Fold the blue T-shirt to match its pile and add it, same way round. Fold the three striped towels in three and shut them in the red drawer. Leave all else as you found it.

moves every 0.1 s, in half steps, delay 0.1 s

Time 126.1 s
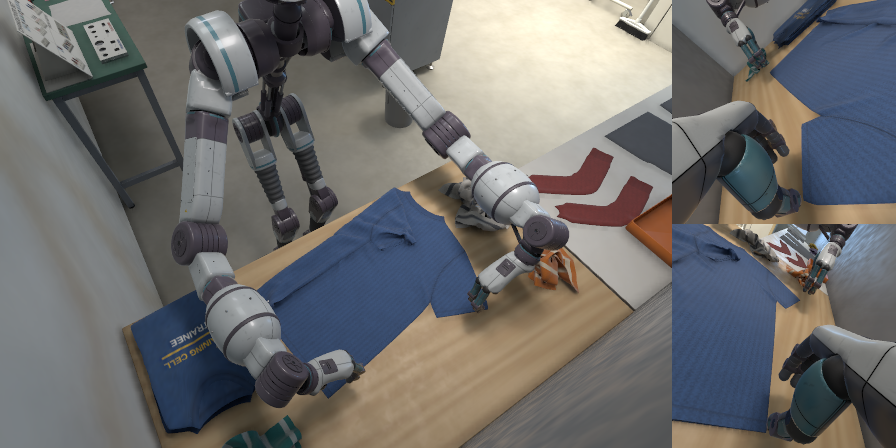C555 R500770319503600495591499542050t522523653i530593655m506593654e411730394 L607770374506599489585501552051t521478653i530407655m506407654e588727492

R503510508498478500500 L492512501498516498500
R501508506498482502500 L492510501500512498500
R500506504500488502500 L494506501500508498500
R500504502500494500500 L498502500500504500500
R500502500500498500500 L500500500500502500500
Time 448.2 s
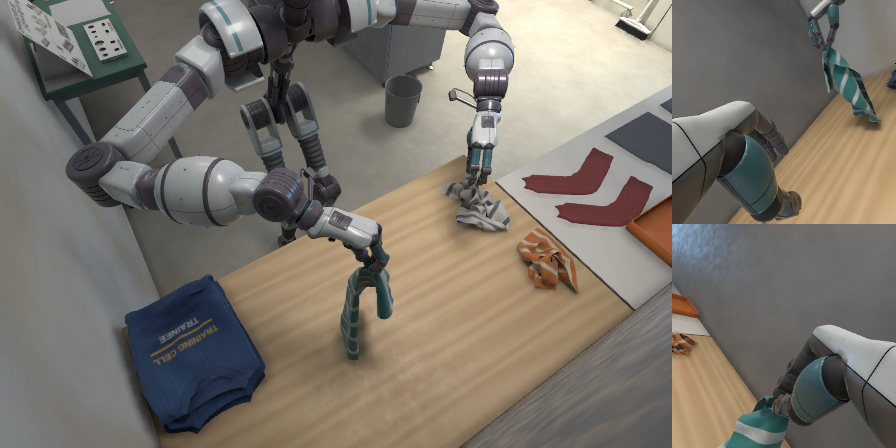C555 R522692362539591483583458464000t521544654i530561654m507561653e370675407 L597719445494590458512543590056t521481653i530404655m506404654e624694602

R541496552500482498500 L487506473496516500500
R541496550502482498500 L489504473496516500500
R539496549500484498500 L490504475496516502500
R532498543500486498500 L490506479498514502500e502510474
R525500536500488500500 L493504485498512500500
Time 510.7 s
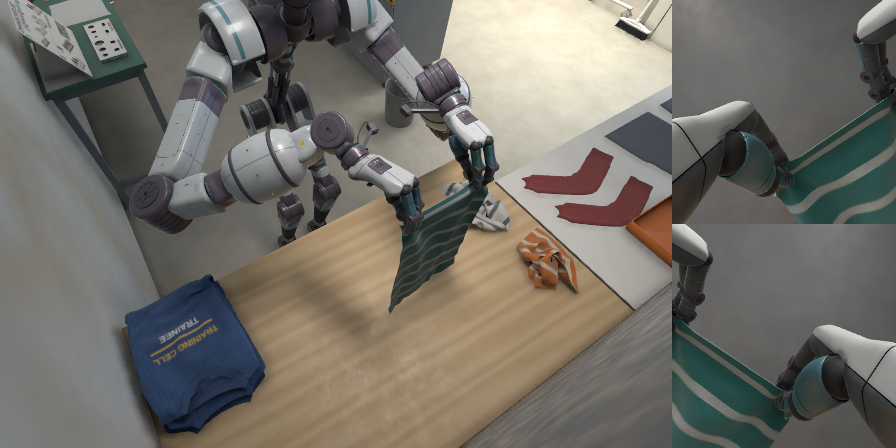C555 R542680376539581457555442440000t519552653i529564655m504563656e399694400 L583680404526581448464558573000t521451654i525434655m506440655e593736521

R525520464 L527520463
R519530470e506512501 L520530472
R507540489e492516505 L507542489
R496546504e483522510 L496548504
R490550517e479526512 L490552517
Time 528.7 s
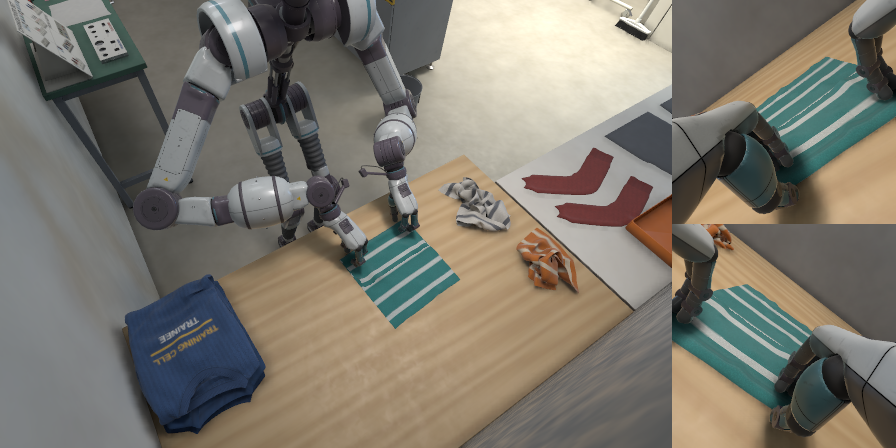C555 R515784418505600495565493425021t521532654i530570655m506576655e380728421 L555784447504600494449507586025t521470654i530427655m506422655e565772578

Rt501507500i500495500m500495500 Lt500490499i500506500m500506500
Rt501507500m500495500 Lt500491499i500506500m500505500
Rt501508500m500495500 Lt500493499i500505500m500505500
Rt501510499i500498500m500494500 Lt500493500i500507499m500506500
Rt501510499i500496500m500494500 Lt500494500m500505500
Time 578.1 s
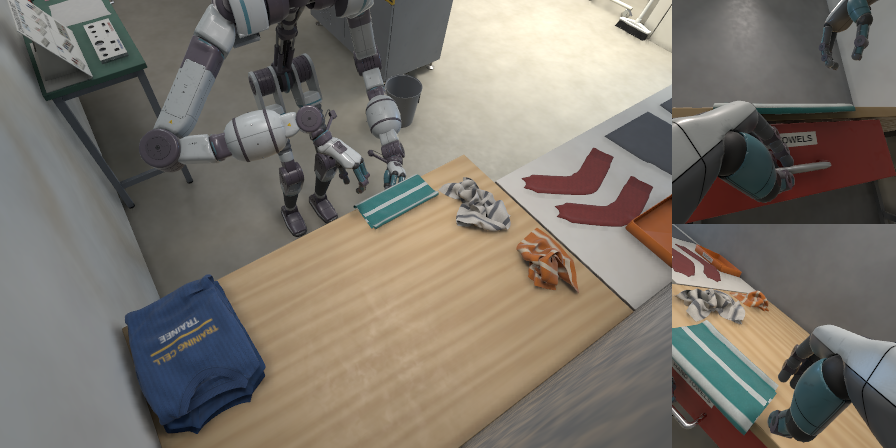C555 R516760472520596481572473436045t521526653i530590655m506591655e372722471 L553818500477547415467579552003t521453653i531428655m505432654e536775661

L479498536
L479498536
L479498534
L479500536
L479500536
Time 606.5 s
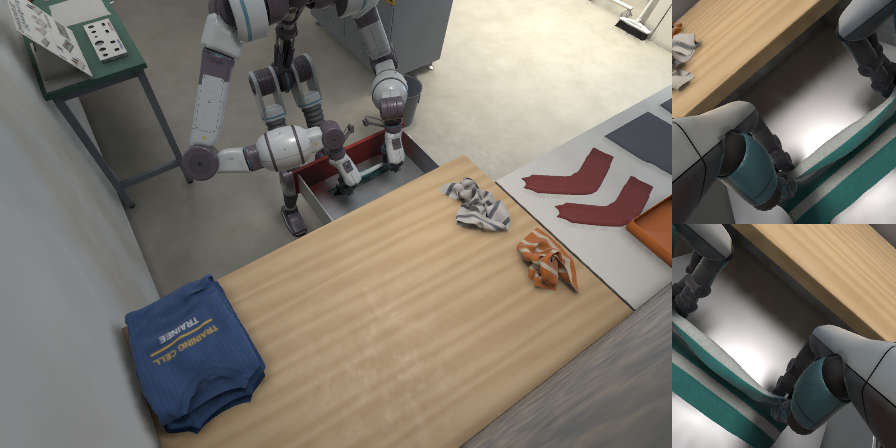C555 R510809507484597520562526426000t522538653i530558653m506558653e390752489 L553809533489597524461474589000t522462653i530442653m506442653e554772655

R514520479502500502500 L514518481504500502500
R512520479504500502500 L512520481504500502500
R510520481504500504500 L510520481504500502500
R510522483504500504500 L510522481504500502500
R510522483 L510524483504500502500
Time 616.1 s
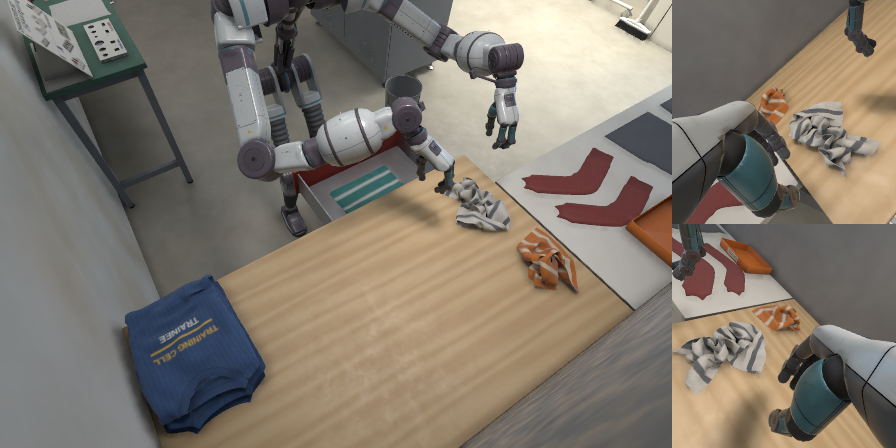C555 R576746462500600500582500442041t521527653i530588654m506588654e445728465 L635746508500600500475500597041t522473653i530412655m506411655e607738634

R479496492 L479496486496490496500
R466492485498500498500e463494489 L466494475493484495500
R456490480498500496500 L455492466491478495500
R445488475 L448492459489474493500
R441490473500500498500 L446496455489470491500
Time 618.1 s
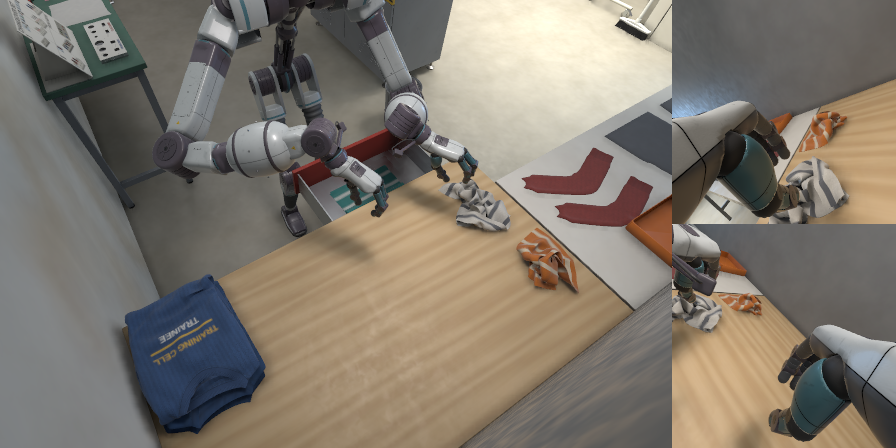C555 R522736431512599492584486448041t521527653i530588654m506588654e387719464 L595748464542590488415543531041t522473653i530412655m506411655e571763581

R442492459500494496500 L473532446497470484500e451494430
R442494459499494494500 L479536448497470484500
R444492461497494494500 L485536451497470484500
R447494465498494496500 L492538459497470484500
R449492465497494494500e449472515 L499538464497472484500
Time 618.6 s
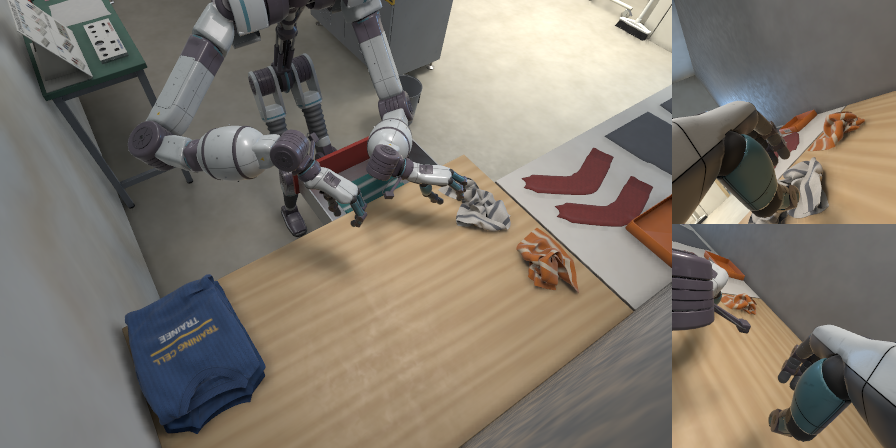C555 R507734421516598491586481453041t521527653i530588654m506588654e370714468 L589756451556583499417556505041t522473653i530412655m506411655e558762563

R453494466497494494500 L509540471497470486500
R457492466497492492500 L516542478499470488500
R460492463497490492500 L527546485501470490500
R464494459495488490500 L537552493503470490500
R472494460495490490500 L544550498501470492500
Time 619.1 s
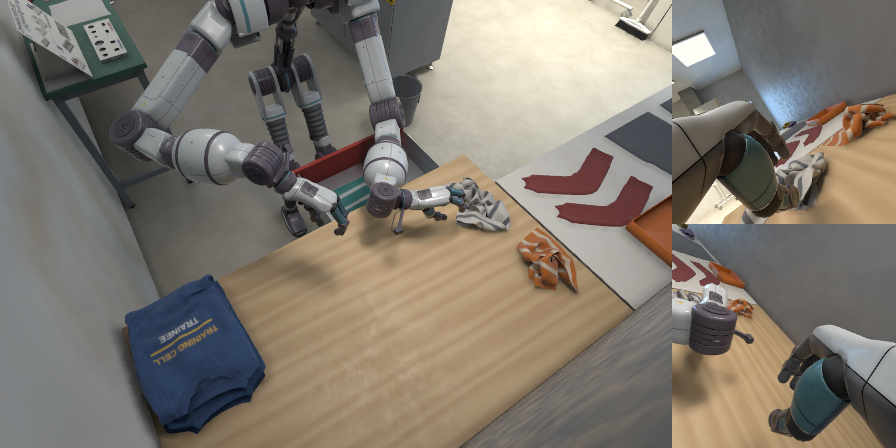C555 R496732411523597490588475460041t521527653i530588654m506588654e359708471 L594768446563576515426565483041t522473653i530412655m506411655e549757548

R479494464497492492500 L542548502501474494500e496464458
R485494473499492494500 L537536505501480494500
R488498481498494496500 L529526505502486496500
R493500491 L514516503
R498498496
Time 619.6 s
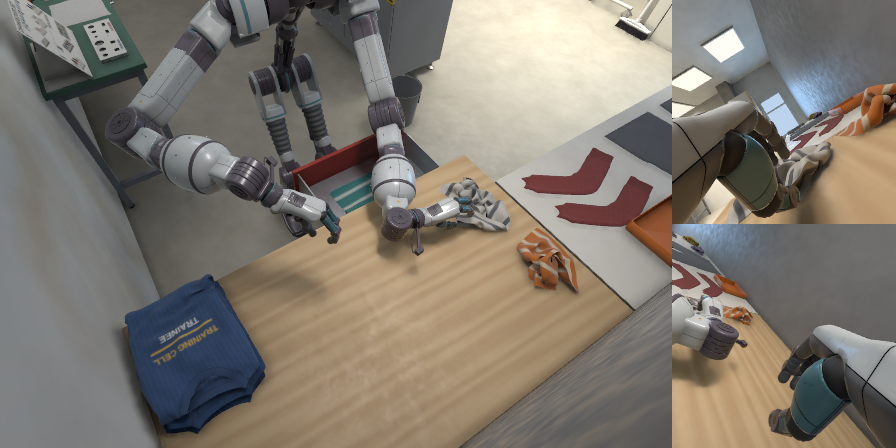C555 R491731404529595489589469467041t521527653i530588654m506588654e356706473 L603778447563572529435570470041t522473653i530412655m506411655e546748538

hold
hold
L506502499
L510504499498500502500e510494497
L516506499498498504500e514492499
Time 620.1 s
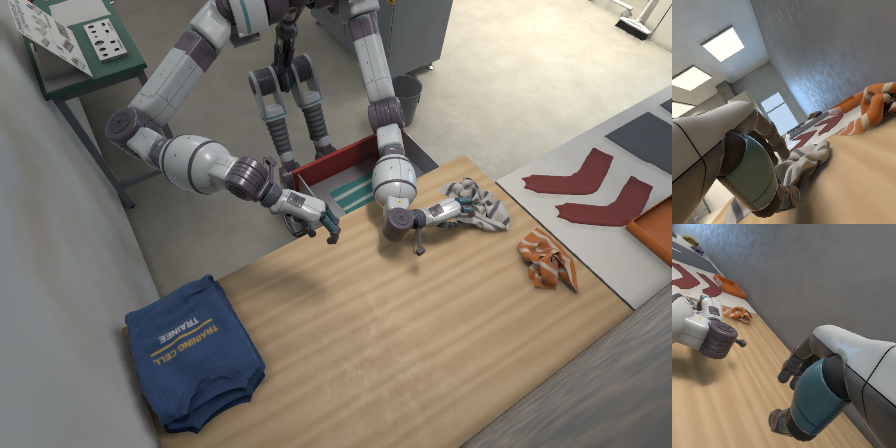C555 R491731403529595489589469467041t521527653i530588654m506588654e356706473 L604778447563572529434569470041t522473653i530412655m506411655e546748538

L522506500498500504500e512496499
L527508506499500506500
L527504508497500506500
L527502512
L525502514
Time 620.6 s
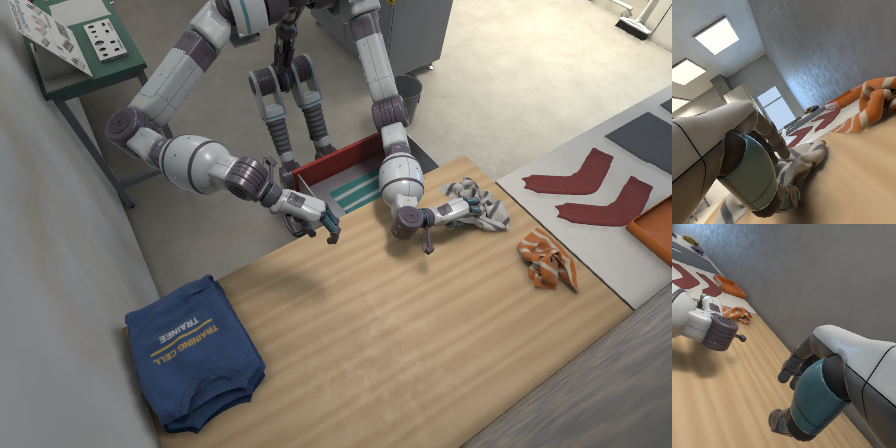C555 R491731403529595489589469467041t521527653i530588654m506588654e356706473 L610780448560575528431566469041t522473653i530412655m506411655e550747538

L522500516
L518500516
L511500515
L507498511
hold
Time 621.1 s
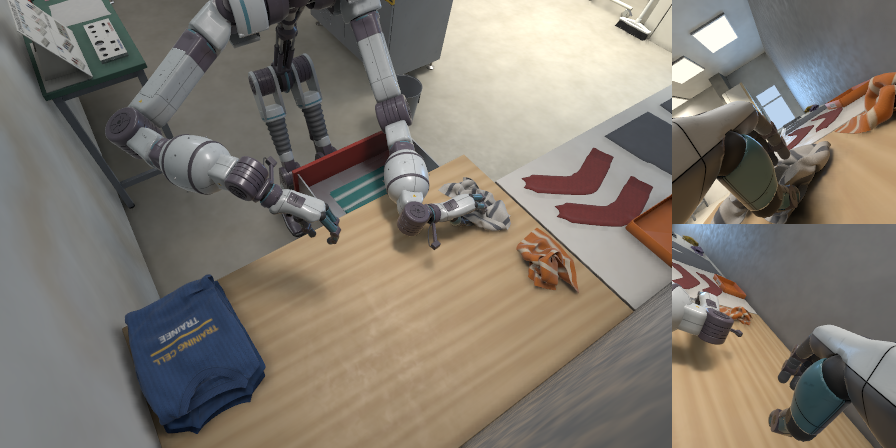C555 R492731403529595489589469467041t521527653i530588654m506588654e356706473 L614780452559576527431565468041t522473653i530412655m506411655e553750542

hold
L498502500
hold
hold
hold
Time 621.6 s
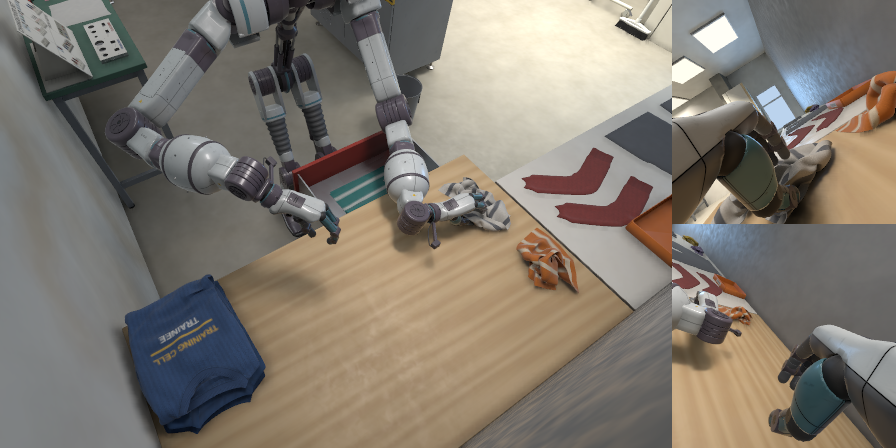C555 R491731403529595489589469467041t521527653i530588654m506588654e356706473 L615780453560575527431566469041t522473653i530412655m506411655e554750543

Lt500496500i500504500m500505500
Lt500495500i500506500m500506500
L502500500t500495500i500506500m500506500
Lt500496500i500506500m500506500
Lt500496500i500506500m500506500
Lt500496500i500506499m500506499
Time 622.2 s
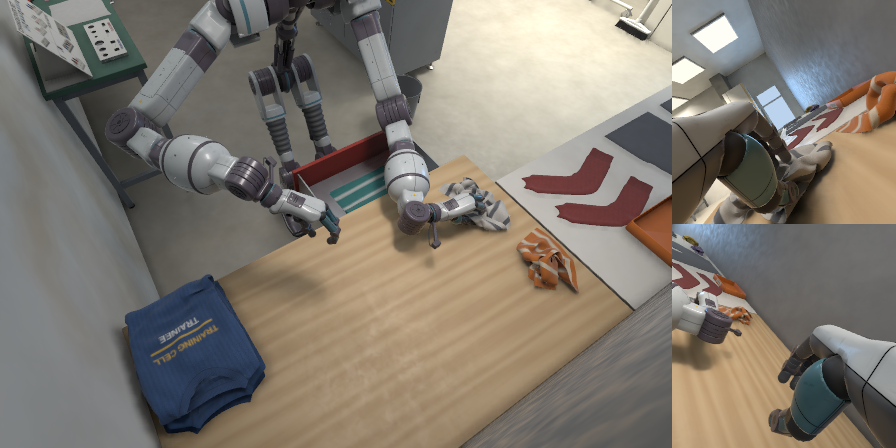C555 R491731403529595489589469467041t521527653i530588654m506588654e356706473 L615780453560575527431566469027t522467653i530420655m506420655e554750543

Lt500496500i500506499m500506499
Lt499496500i500505500m500506500
Lt499496500m500505500
Lt500496500i500504500m500505500
Lt500495500i500505500m500505500
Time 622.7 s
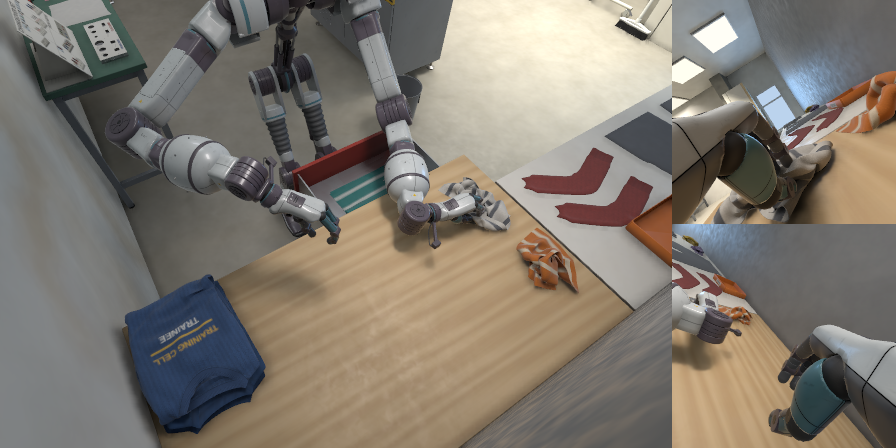C555 R491731403529595489589469467041t521527653i530588654m506588654e356706473 L615780453560575527431566469013t521461653i530427655m506429655e554750543

Lt500495500i500505500m500505500
Lt500495500i500505500m500505500
Lt500495500i500506500m500505500
Lt500495500i500506500m500505500
Lt500495500i500506499m500504500
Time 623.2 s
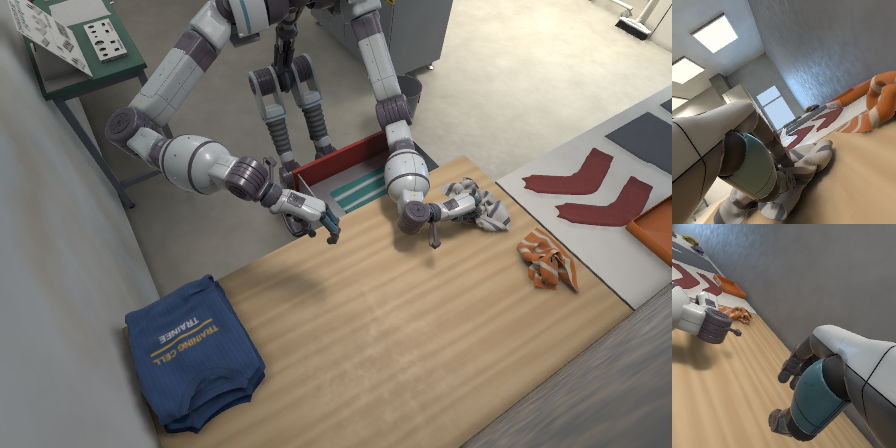C555 R491731403529595489589469467041t521527653i530588654m506588654e356706473 L615780453560575527431566469000t521454653i530434655m506436655e554750543

Lt500494500
Lt500493498i500506498m500503499
Lt502481494i499514495m501506497
Lt503471489i499521492m501510495
Lt503468486i498523490m501510494
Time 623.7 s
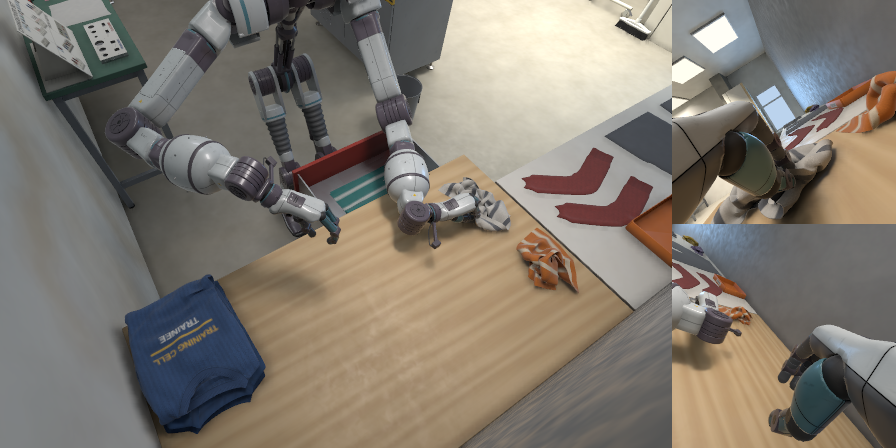C555 R491731403529595489589469467041t521527653i530588654m506588654e356706473 L615780453560575527431566469000t521454654i530436655m506439655e554750543

L500502502
Lt505468487
Lm502508496
hold
L502502500
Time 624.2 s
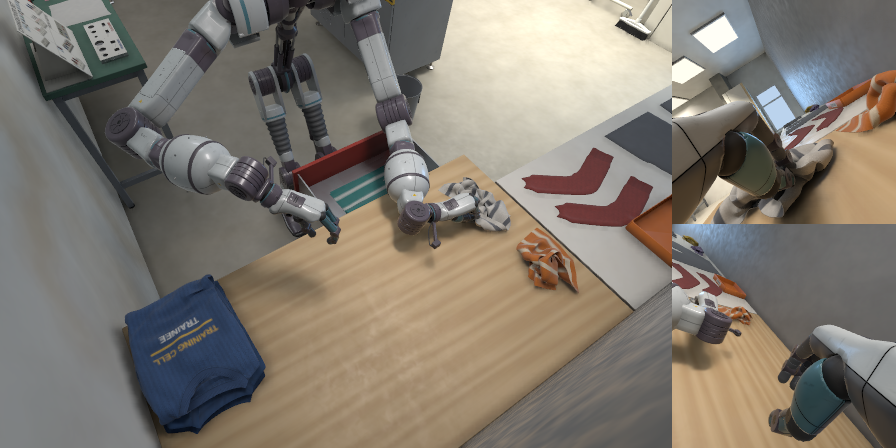C555 R491731403529595489589469467041t521527653i530588654m506588654e356706473 L615780453560575527431566469000t522452654i532437655m506441654e554750544

hold
hold
hold
hold
hold
L498490502500502500500
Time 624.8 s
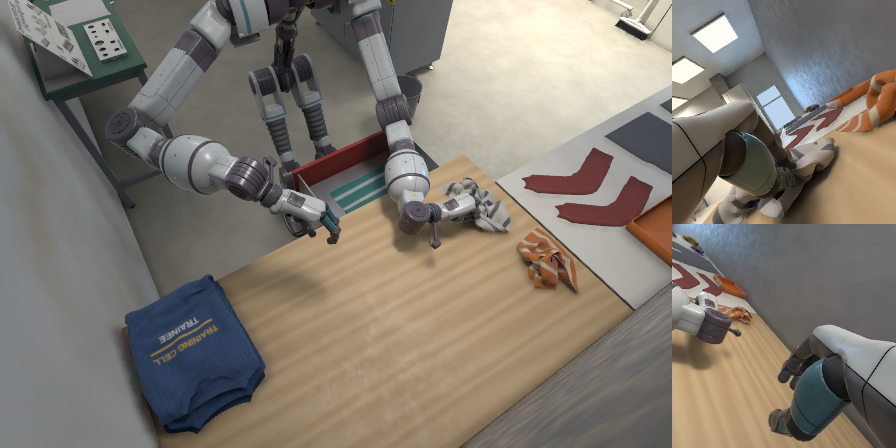C555 R492731403529595489589469467041t521527653i530588654m506588654e356706473 L615781453560575527431566469000t522452654i532437655m506440654e554750543

R500498500500500498500 L498476502500504500500
R498496502 L496460502500506500500
R498496502500500496500 L496446502500506500500
R498496500500500496500 L496438502502508500500
R500496500499502494500 L494434501502512500500e532498519
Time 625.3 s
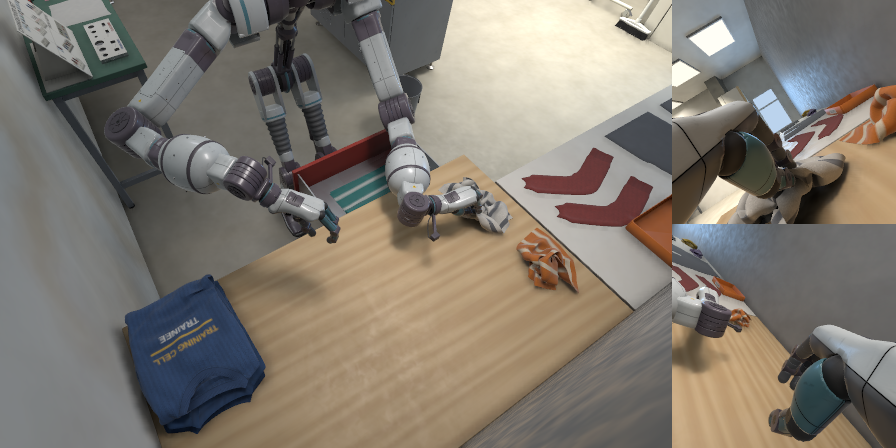C555 R491730404531594489588467467041t521527653i530588654m506588654e355706474 L614771453561576525430565472000t522452654i532437655m506440654e556752546

R500494500499504492500 L494434499506518499500
R500496502499506490500 L496436500510522501500
R502496504499508488500 L496442500510526501500
R502496504499508488500 L494444499510526501500
R504496502499506490500 L494446499510524501500
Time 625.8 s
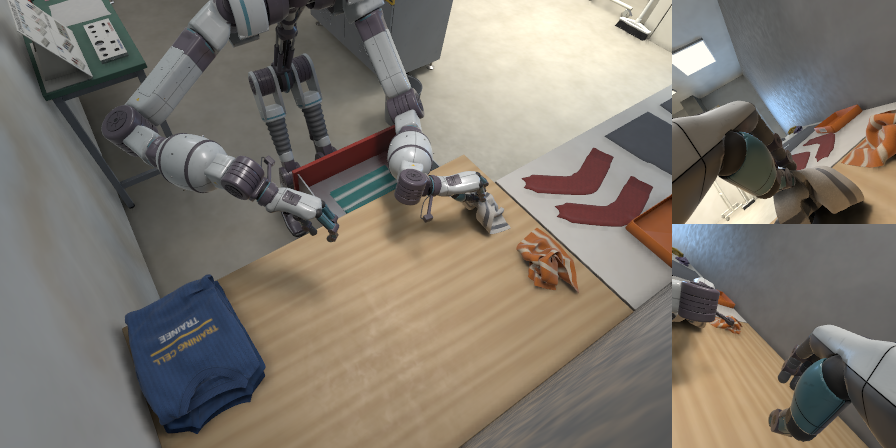C555 R492729404538591486584459463041t521527653i530588654m506588654e352707476 L613754453564575518426566490000t522453654i532437655m506440654e565752553

R506496501501506490500 L494444499510524501500
R506498503501508488500 L496448498510526501500e522502522
R506498503499508488500 L494448499510526501500e510508519
R506496503499508490500 L494448499510524499500e512504517
R506496503501508490500 L494448499510524499500
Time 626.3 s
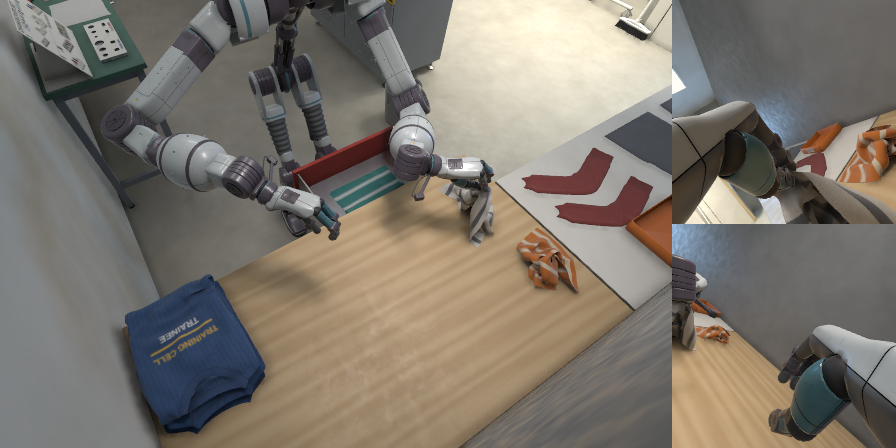C555 R494728405546587484577451458041t521527653i530588654m506588654e350708478 L612740452566574510425565514000t521452654i532438655m506440655e571752558

R508496503501508488500 L494452497510526501500
R509498505499508488500e495508509 L494452497510526501500
R507496505499506488500 L492452497510524501500
R507494505501506490500 L494450499510524501500
R507498505503508490500 L494452497510524499500
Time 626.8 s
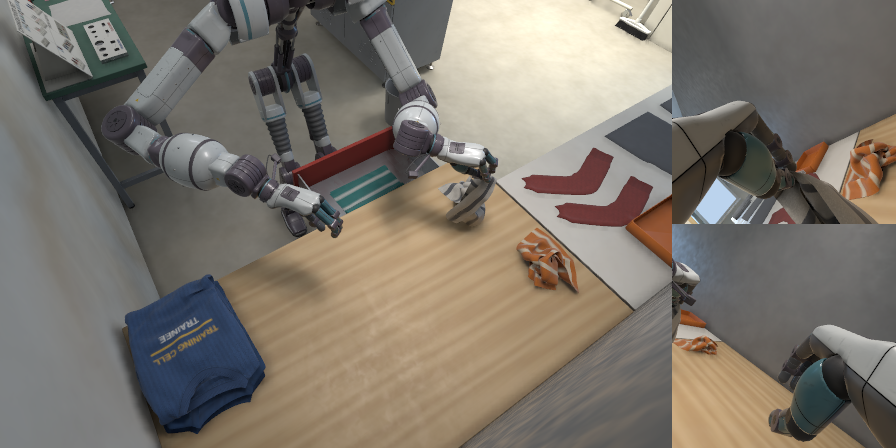C555 R496726406554582481568444453041t521527653i530588654m506588654e349711481 L610727451567574502431562537000t521453654i532438655m506439655e577750562

R508496503503508490500 L491452495510524499500e531480509
R509498505503506490500 L491454493512524499500
R509496505503506488500 L491454493512526499500
R509498505503508488500 L491458493512526499500
R509496505503508490500 L491456493510524499500
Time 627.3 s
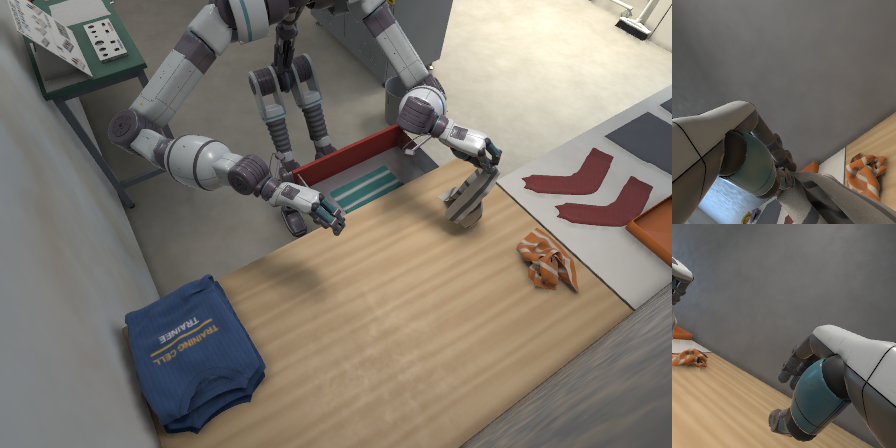C555 R498725407560577479559439447041t521527653i530588654m506588654e350717483 L608715449568573494442558558000t521453654i532438655m506439655e585745564

R511494505505508489500 L491458491510524499500
R511496507505508489500 L491460491512524499500e528472501
R511498507503508490500 L491458489512524497500
R511496507503506490500 L489456489512524499500
R511498507503506490500 L489458489512526499500
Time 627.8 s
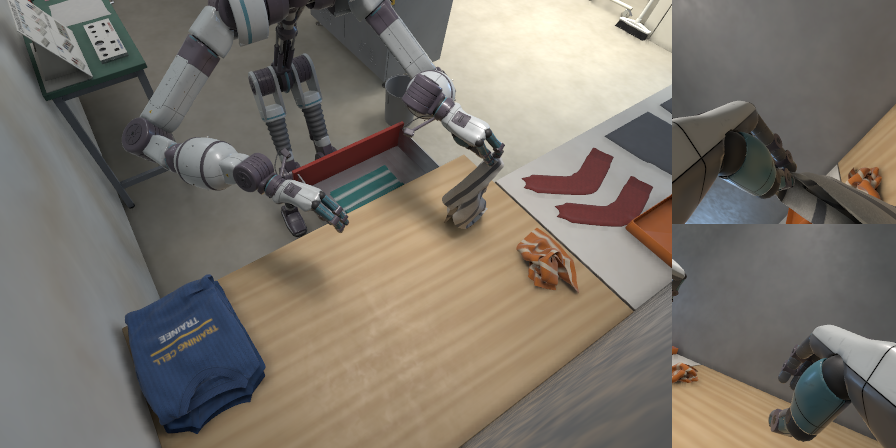C555 R501723408566572478549436441041t521527653i530588654m506588654e354728488 L605703446567573487458552575000t521452654i532438655m506439655e591738563

R511496507503508488500 L489454487510526499500
R513498509503508490500 L489456487510524499500
R513496509503508490500 L489454487512524499500
R513496509503508490500 L489454487512524499500
R515498509505508487500 L489454485512526499500e523458488
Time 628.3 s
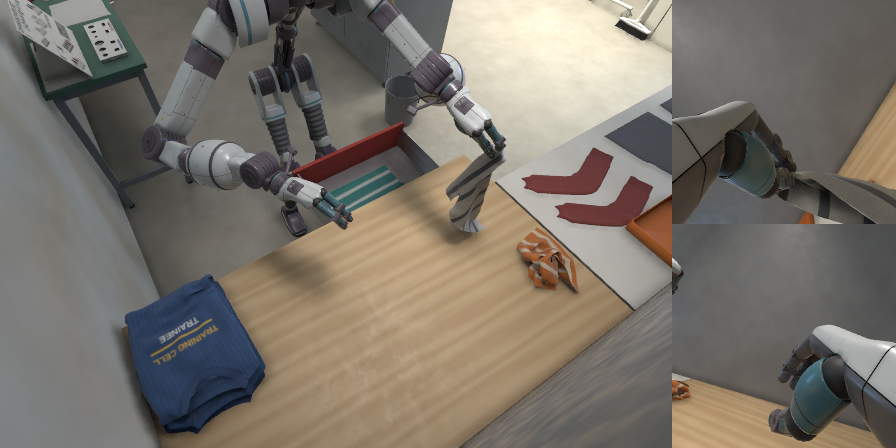C555 R504722410571566476539434436041t521527653i530588654m506588654e360740493 L602691442565573480477544587000t520452654i532439655m506439655e596730561

R515498509505506487500 L489450485510526499500
R515498511505506487500 L489450485510524497500
R515498511505508486500 L486450483512524497500
R517500512507508485500 L484448481512524495500
R519498512509508485500 L484444479510526495500
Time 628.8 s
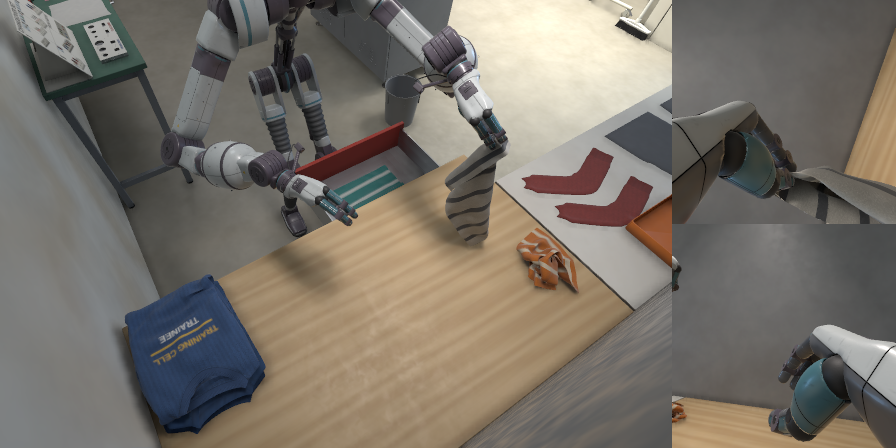C555 R508721413577559474528433431041t521527653i530588654m506588654e370753501 L599680438562574474497535593000t520452654i532439655m506439655e601719556

R521498512508508483500 L484446479510526495500
R523500514506508483500 L484446477510524495500
R524500516506506483500 L482444476510524495500
R524498516506506483500 L480442474510524495500
R526500518507508485500 L477442472512526495500
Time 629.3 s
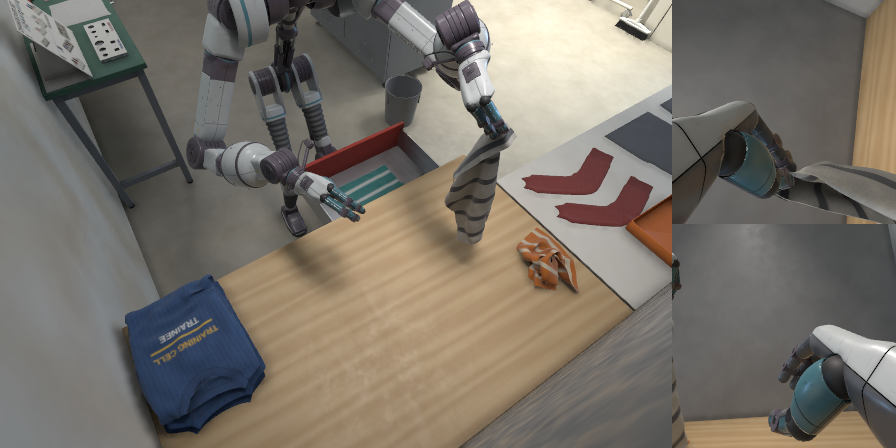C555 R514720416584548473512436424041t521527653i530588654m506588654e385767511 L594664431559573467522525594000t520452654i532439655m506439655e602706549

R528500518507508485500 L479442472512526495500
R528500518506508483500 L481440472510524495500
R526500516507506485500 L481444474508522497500
R523500514507506487500 L482450476508520497500
R517498510505504489500 L484460481506516497500
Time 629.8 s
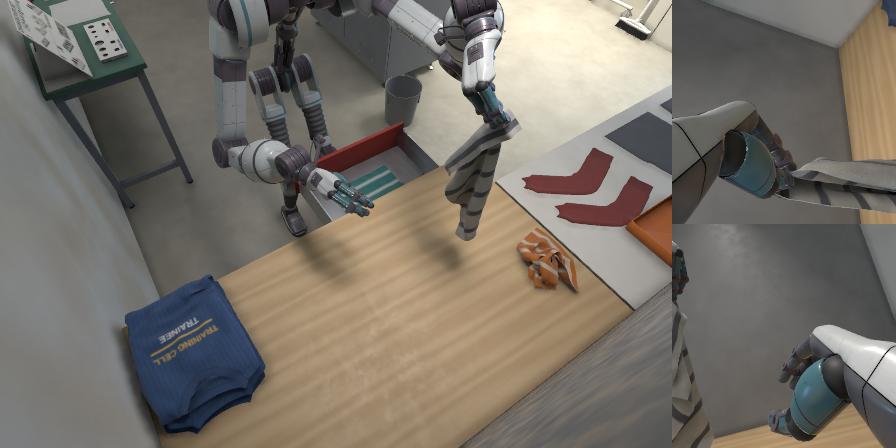C555 R521719421588538470498440420041t521527653i530588654m506588654e403777524 L588649423555574461543515589000t520452654i532439655m506439655e600691540

R513500509503504492500 L489472487504512498500
R507500505 L495486492
hold
hold
hold
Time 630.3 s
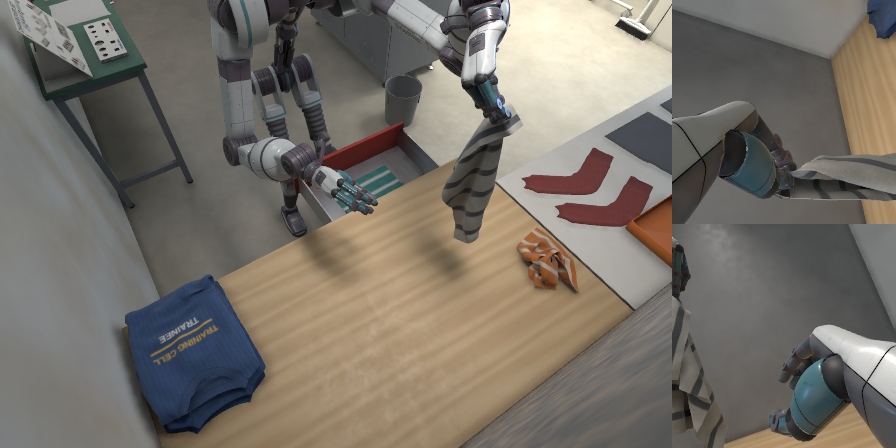C555 R524719422589534469494442419041t521527653i530588654m506588654e412780530 L586644421553574459549512586000t520452654i532439655m506439655e599684536

hold
hold
hold
hold
hold
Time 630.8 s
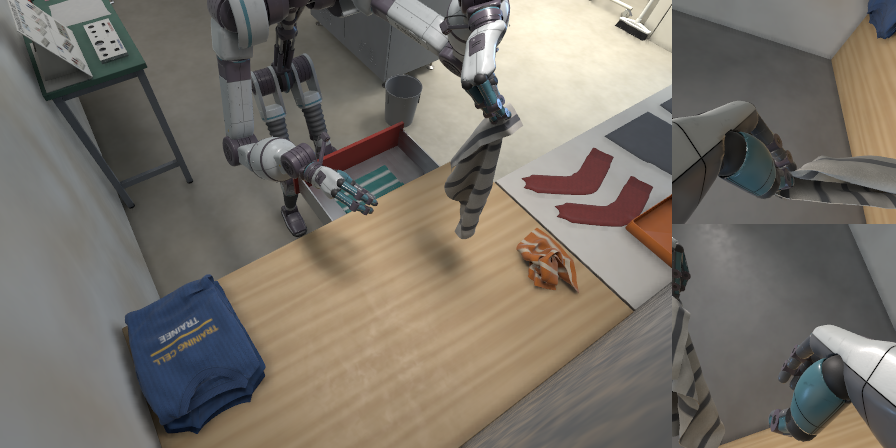C555 R524719422589534469494442419041t521527653i530588654m506588654e412780530 L586644421553574459549512586000t520452654i532439655m506439655e599685536

hold
hold
hold
hold
hold
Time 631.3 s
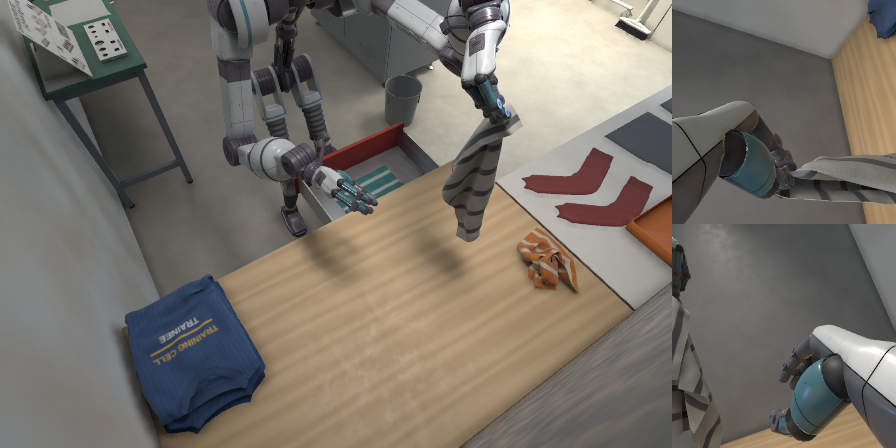C555 R524719422589534469494442419041t521527653i530588654m506588654e412780530 L586644421553574459549512586000t520452654i532439655m506439655e599685536

hold
hold
hold
hold
hold
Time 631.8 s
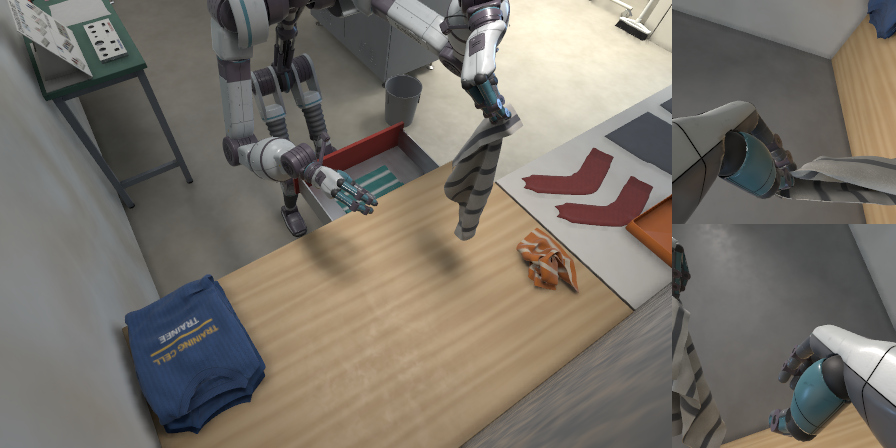C555 R524719422589534469494442419041t521527653i530588654m506588654e412780530 L586644421553574459549512586000t520452654i532439655m506439655e599685536

hold
hold
hold
hold
hold
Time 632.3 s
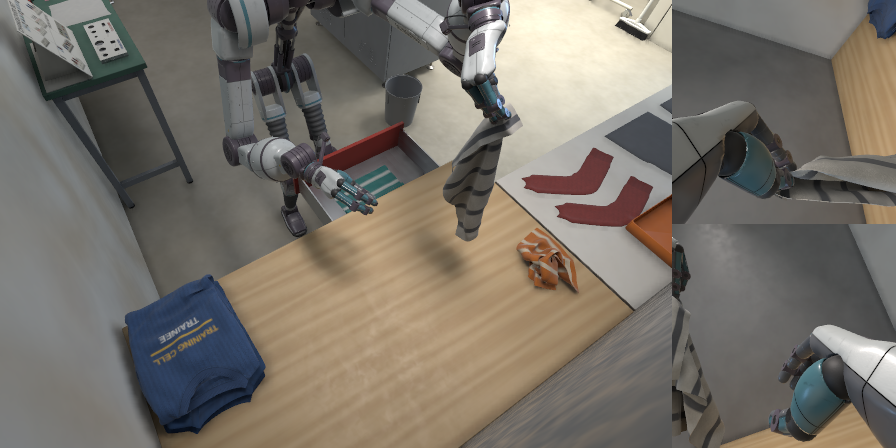C555 R524719422589534469494442419041t521527653i530588654m506588654e412780530 L586644421553574459549512586000t520452654i532439655m506439655e599685536

hold
hold
hold
hold
hold
hold
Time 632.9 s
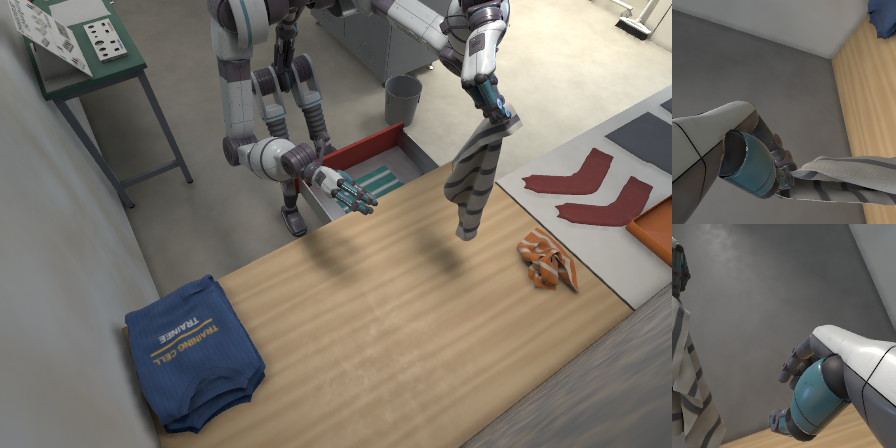C555 R524719422589534469494442419041t521527653i530588654m506588654e412780530 L586644421553574459549512586000t520452654i532439655m506439655e599685536

hold
hold
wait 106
R502502498504498498500t500499500i500502500m500502500 L500494502502504500500
R504504498505496493500t500496500i500505500m500505500 L500488504502506500500
R506506495509492489500 L502482504500510500500
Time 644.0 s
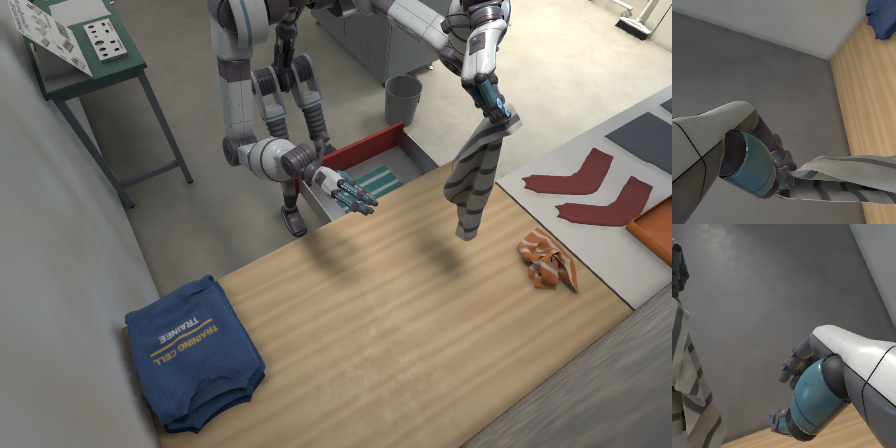C555 R524719422589533470494443418042t521527653i530589654m506589654e412780530 L586643421552575459551511585000t520452654i532439655m506439655e599684536

R508508495513490485500e483494486 L503480506500512500500
R511508493514490483500e484492481 L503474508500514500500
R513508493514488483500t500499500e486492483 L503470508500516500500
R513508493514488481500e488492483 L503470508500516500500
R513508493516488480500e486492481 L503470510500516500500
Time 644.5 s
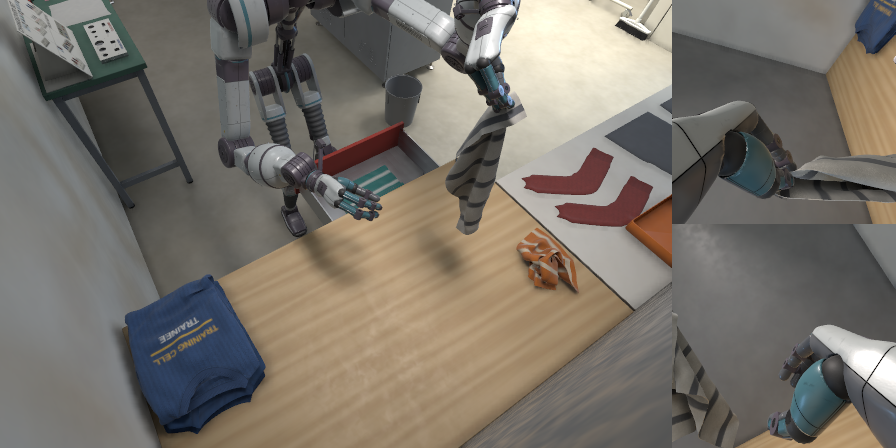C555 R527721421596523482494454411050t521523653i530593654m506593654e408778526 L586637422547574453561511579000t520452654i532439655m506439655e600681537

R516508495516488480500e488492481 L503472510500516500500
R516506495516488480500e488490479 L503472510500516500500
R518506494516488480500e488488477 L503472510500516502500
R518506494514488481500e487488473 L503472510500516502500
R518504494514486481500e487486471 L501472510500516500500
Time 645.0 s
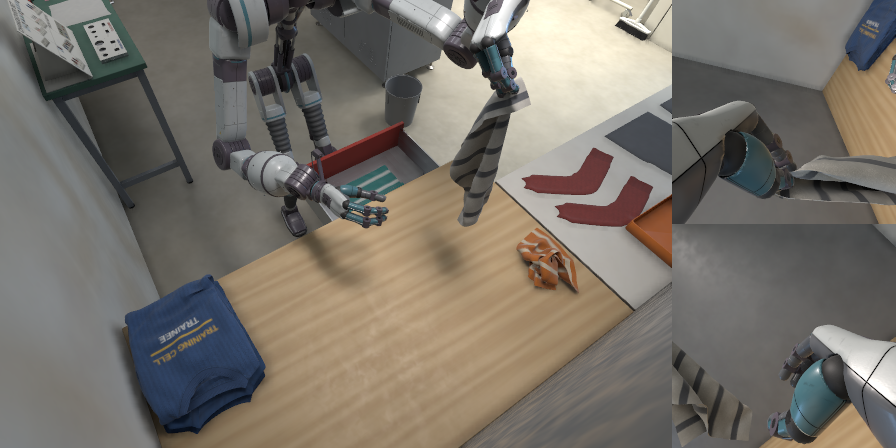C555 R532722420600507495498469405050t521523653i530593654m506593654e405776521 L586629424539574446572512569000t520452654i532439655m506439655e601677537

R520506496516486482500e485484469 L501476508500516500500
R520502494516488480500e483480465 L501474510500516500500
R520504496516488480500 L501476510500516500500
R520504496516486482500 L501474510500516500500
R522500496517484486500 L501474510502516500500
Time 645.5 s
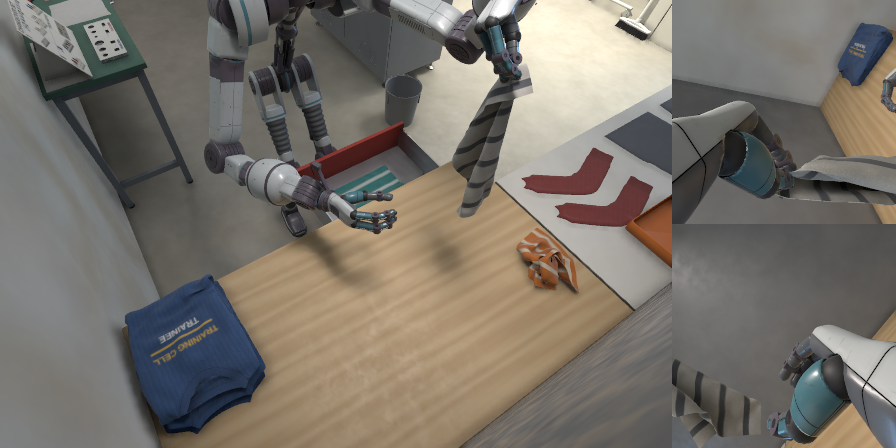C555 R537722419599489507505483402050t521523653i530593654m506593654e401771512 L586622427531574440581512557000t520452654i532439655m506439655e601672536

R522500496517484488500 L501476510502516500500
R524500496517482490500 L501476508500516500500
R526498498519482490500 L501476510500516500500
R524496496519482490500 L501476510500514500500
R526498498517482492500 L499480510500514500500
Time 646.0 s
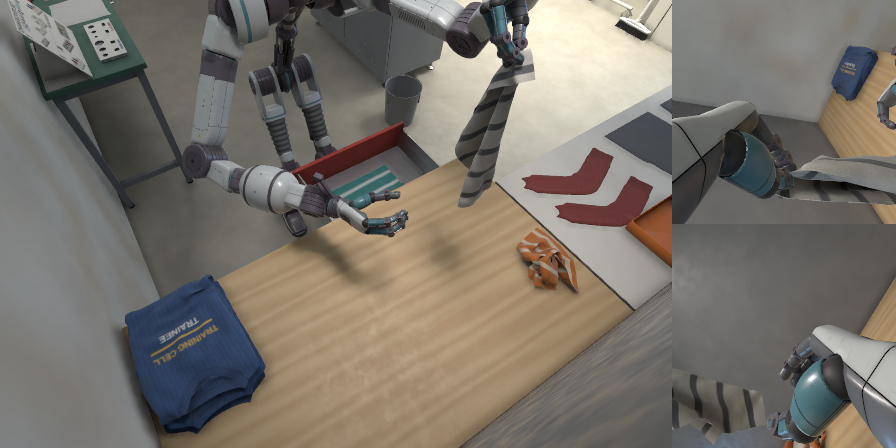C555 R543721419595475519519498402050t521523653i530593654m506593654e391756492 L586616429522574437589512545000t520452654i532439655m506439655e600666536

R524494496517482492500 L499476512500516500500
R526494500517480492500 L499478512502516500500
R528490499517480490500 L501478512500516500500
R530490499517480492500 L499478512500516500500
R532492501519482492500 L499480512500514500500
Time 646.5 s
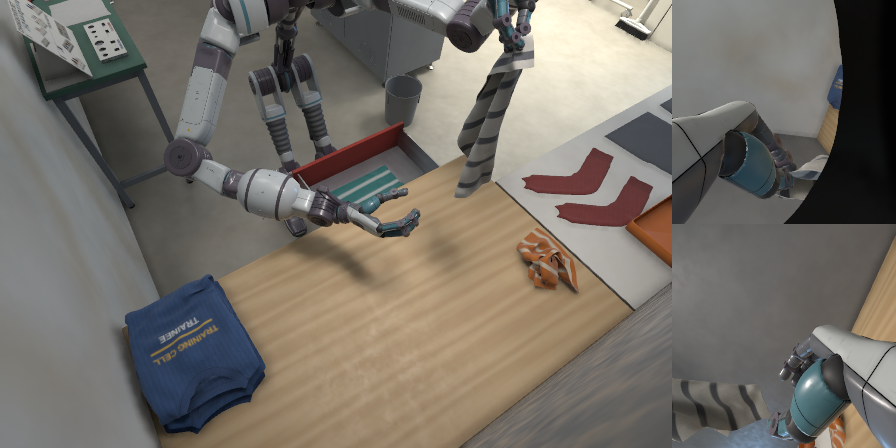C555 R550719419588462530536511407050t521523653i530593654m506593654e389731470 L585610432513574434594512532000t520452654i532439655m506439655e599661535

R532488501517482492500 L499480512502514500500
R532490503517480490500 L499480512502516500500
R532486501517482490500 L499478512500516500500
R535488505517482492500 L499480512500516500500
R533488505517484492500 L499482510500514500500
